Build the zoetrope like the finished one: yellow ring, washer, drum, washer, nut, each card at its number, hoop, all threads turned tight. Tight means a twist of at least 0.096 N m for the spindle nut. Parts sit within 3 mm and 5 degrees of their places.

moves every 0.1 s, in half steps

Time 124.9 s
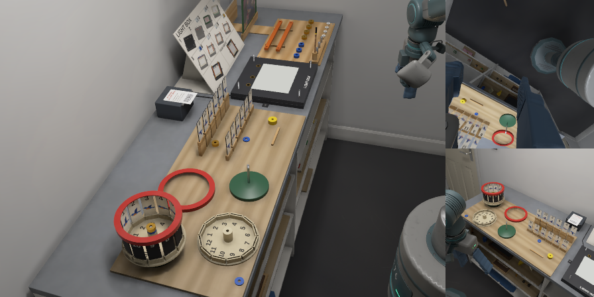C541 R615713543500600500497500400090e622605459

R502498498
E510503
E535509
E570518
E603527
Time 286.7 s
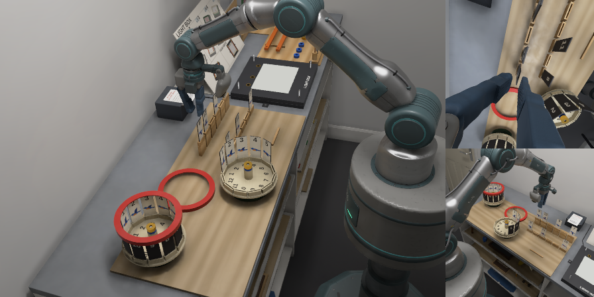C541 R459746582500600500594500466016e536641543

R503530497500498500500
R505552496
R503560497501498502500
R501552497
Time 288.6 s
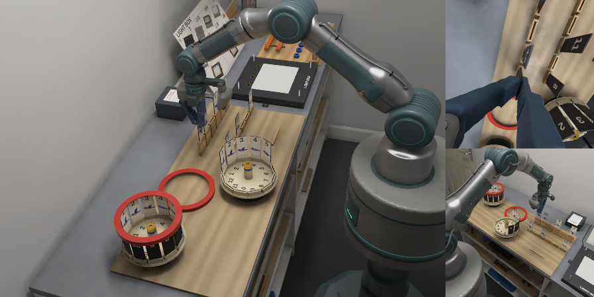C541 R459757582500600500595500467003e533646544

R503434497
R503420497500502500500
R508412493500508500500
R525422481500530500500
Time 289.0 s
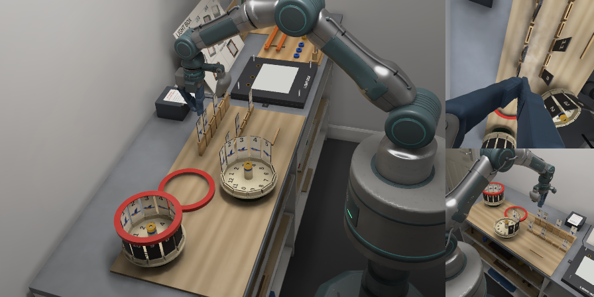C541 R459743582500600500594500465000e537640542

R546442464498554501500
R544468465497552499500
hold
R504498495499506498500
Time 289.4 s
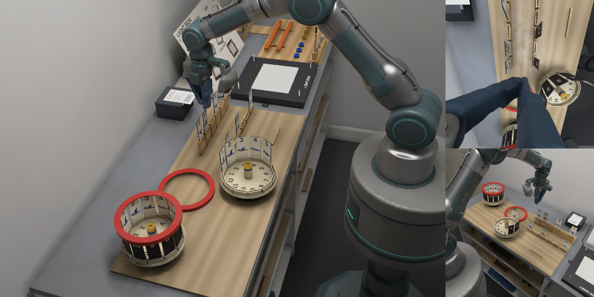C541 R466735577499600499580500440000e544631538

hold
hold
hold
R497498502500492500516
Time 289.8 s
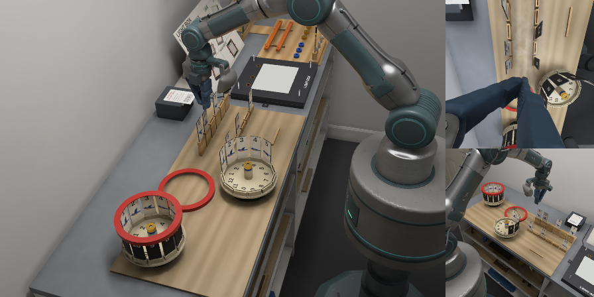C541 R466735577500600499580500440000e543631538

R487502510500480500500
R477510519503466500500
R472518523503458501500
R478532517503466501500
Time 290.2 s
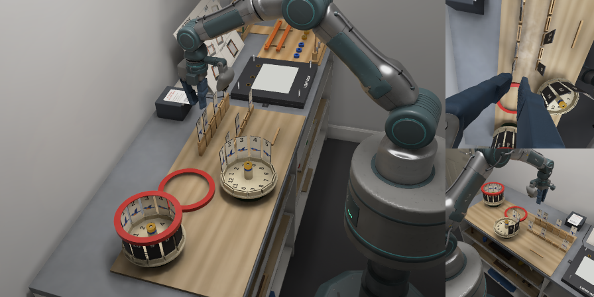C541 R462738580500600500590500457016e540636541

R487540510500478500500
R496534501
R500520500501496502500
R501508497
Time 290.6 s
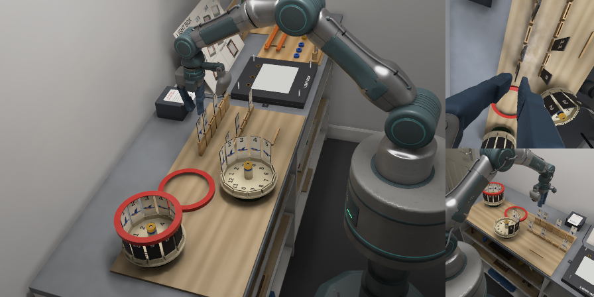C541 R460745582500600500594500467016e537640543

hold
hold
hold
R504498499
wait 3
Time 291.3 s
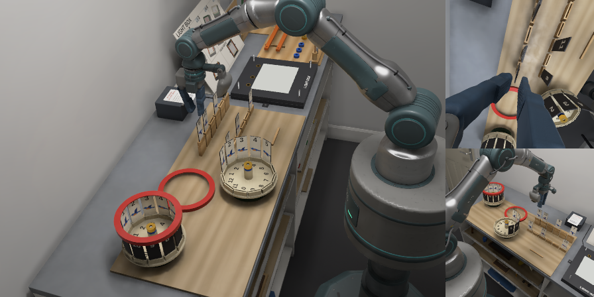C541 R460745582500600500594500467016e537640543

R501514497499500498500
R501532497
R500556500501500496500
R501562502
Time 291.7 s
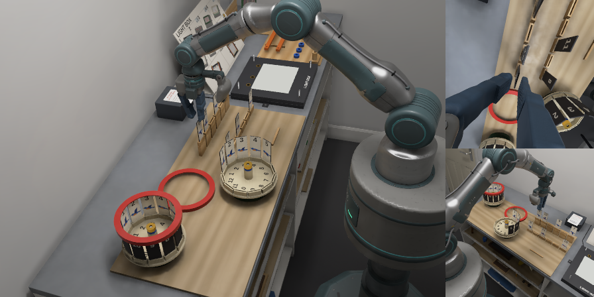C541 R459753582502600500594498467016e534644544

R500554500
R500534500500498500500
R499512498
R501504497500500500500
